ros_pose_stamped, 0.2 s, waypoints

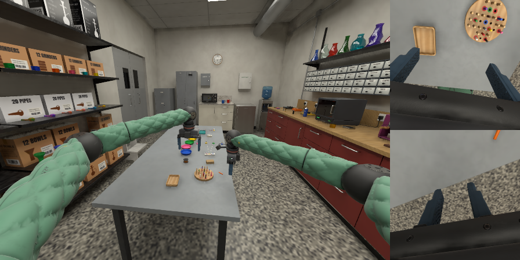R 942 -26 95, -2 0 -100, 100 -8 -2, 40. L 948 228 216, -1 0 -100, 0 -100 0, 110. Camera 158 21 576, 94 20 -29, 21 -98 0
right_pose: {position: {x: 0.9420, y: -0.0262, z: 0.0951}, orientation: {x: -0.736, y: -0.677, z: 0.005, w: 0.005}}
right_gripper: {position: 0.0398}
left_pose: {position: {x: 0.9475, y: 0.2278, z: 0.2157}, orientation: {x: 1.000, y: 0.000, z: -0.003, w: 0.000}}
left_gripper: {position: 0.1100}

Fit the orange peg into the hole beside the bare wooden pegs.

right_pose: {position: {x: 1.0298, y: 0.0271, z: 0.0682}, orientation: {x: -0.863, y: -0.505, z: 0.001, w: 0.001}}
left_pose: {position: {x: 0.9659, y: 0.2020, z: 0.2165}, orientation: {x: 1.000, y: 0.000, z: -0.001, w: 0.000}}
